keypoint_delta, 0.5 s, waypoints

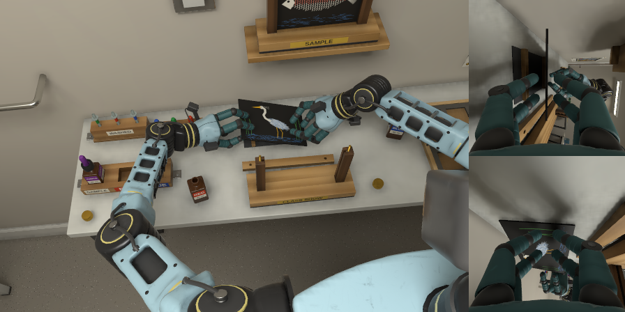R 109 859 591, -62 77 16, -5 17 -98, 15, tips 19 -15 131, 19 16 131, -19 15 131, -19 -15 131. L -33 834 585, 87 32 37, 34 -94 2, 22, tips 18 18 131, 19 -20 131, -19 -20 131, -19 19 131. Base. Camera 894, -6 86 51, 100 7 0

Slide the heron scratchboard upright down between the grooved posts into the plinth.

R500500500500500504499502496t500501500i500501501m500501500r500500500 L500500500495515499505486500t500491500i500507500m500507500r500491500 B500500500
